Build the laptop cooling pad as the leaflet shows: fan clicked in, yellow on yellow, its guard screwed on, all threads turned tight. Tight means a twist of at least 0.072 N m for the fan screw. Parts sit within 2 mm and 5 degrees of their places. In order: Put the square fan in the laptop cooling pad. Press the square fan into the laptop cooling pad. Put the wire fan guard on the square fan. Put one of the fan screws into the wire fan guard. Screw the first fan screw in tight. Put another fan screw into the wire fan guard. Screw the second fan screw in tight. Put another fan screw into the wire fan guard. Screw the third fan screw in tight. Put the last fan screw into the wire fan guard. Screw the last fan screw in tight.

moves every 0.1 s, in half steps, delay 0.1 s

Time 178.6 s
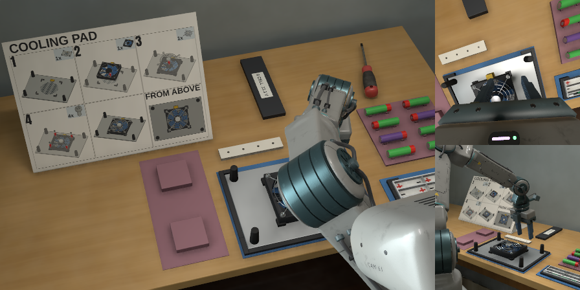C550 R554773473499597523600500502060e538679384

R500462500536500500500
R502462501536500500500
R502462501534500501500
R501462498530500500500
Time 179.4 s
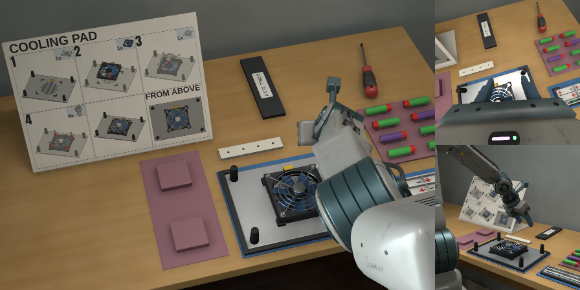C550 R555759473498581559600500502060e548664365

hold
hold
hold
hold
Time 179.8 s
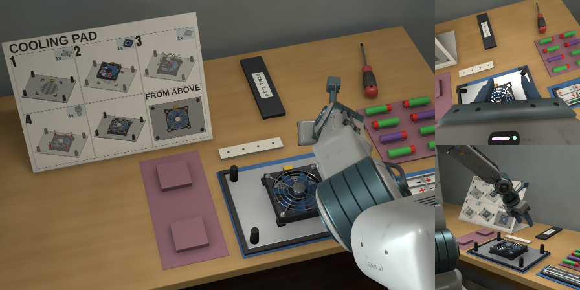C550 R554759473499581558600500502060e548664365

hold
hold
hold
hold
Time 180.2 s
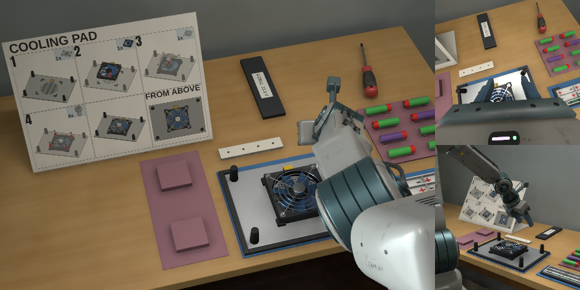C550 R554759473499581558600500502060e548664365

done
